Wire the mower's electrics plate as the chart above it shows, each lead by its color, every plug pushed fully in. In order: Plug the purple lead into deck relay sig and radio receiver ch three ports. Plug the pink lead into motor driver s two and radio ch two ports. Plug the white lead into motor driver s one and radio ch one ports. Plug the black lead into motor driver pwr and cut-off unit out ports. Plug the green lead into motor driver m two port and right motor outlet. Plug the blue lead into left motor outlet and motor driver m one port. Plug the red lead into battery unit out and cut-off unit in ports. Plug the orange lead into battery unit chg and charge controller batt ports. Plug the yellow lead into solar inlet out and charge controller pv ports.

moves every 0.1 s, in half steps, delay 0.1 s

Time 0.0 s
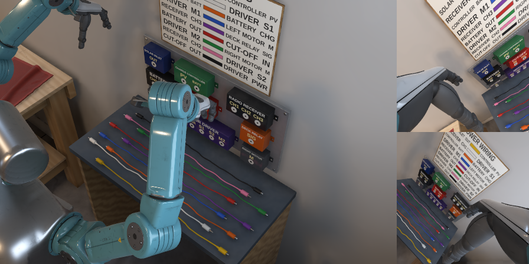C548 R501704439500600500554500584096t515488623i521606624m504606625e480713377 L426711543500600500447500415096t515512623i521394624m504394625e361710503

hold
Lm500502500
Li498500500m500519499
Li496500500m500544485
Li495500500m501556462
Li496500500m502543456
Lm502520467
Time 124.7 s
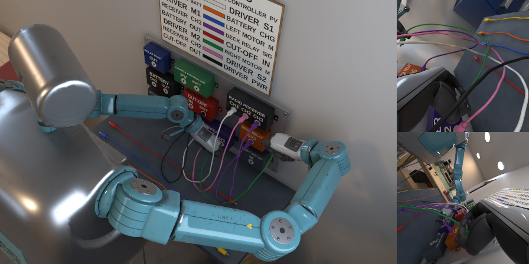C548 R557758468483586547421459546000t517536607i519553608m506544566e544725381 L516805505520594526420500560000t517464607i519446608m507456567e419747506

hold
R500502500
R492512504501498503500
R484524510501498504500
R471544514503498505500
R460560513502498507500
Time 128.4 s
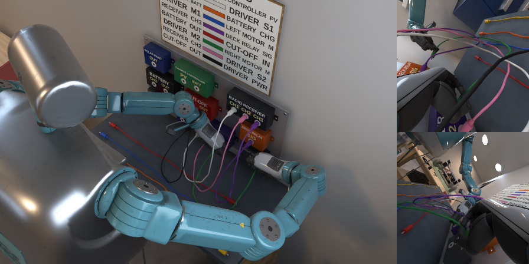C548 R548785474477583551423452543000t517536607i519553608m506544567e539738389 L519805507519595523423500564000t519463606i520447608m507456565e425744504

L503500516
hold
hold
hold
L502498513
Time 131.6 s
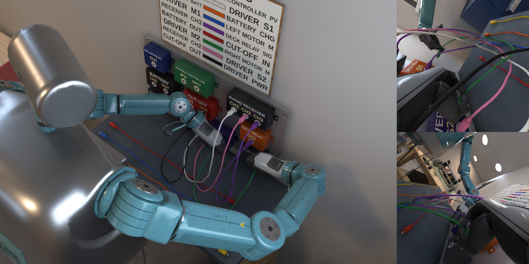C548 R548785474477583551423452543000t517536607i519553608m506544567e539738389 L520805508527595517422511562000t519464606i520447608m507456566e421747505

L505502510506498495500m500500499
L506502514506500495500
L506502521505500497500
L509500524503498497500
L510498528
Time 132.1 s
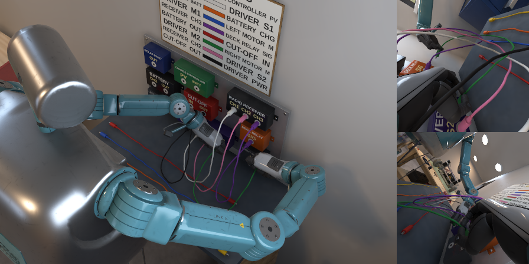C548 R548785474477583551423452543000t517536607i519553608m506544567e539738389 L520805509529593521422510562000t519464606i520447608m507456565e421747505

L507498523
hold
L507498517
L505498510
L504498508
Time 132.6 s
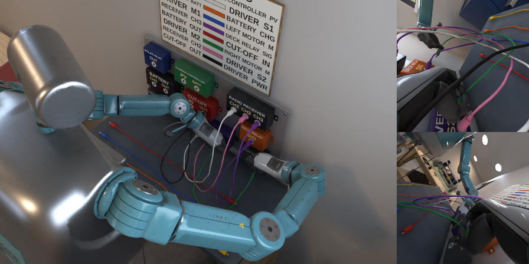C548 R548785474477583551423453543000t517536607i519553608m506544567e539738389 L520805510529593521422511562000t519464606i520447608m507456565e422747504

L503498505e500494506
Le502492507
hold
hold
R495486494 Li500503498
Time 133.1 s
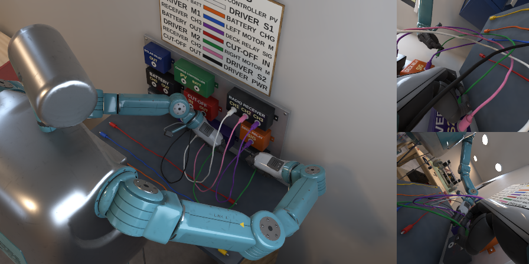C548 R548785474477583551423453543000t517536607i519553608m506544567e539738389 L520805510529593521422511562000t519464606i520447608m507456565e421747505

R493476487 Lt499500499i500498499m500500503
R494488479498504499500 L503496505t499505501i499492500m500500506
R493514475497508497500 L501492503t499507501i498489500m500499507
R490552478497512495500 L497482497t498507501i498489500m500500506
R487582488497516497500 L489472488t498506500m500500504
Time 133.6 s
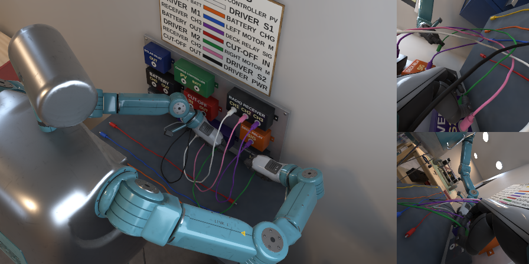C548 R546785470481584550424455547000t517536607i519553608m506544567e539737381 L520804510529593521422511561006t519468607i518439608m507456571e421747506

R483580501497516497500 L475462471t499503500i499498500
R478562510497516497500 L462452455t500500499
R473544519496514499500e490516499 L447444440t500499500
R473532525498512499500e494512506 L435438432i500501500
R473518533498508499500 L425436443
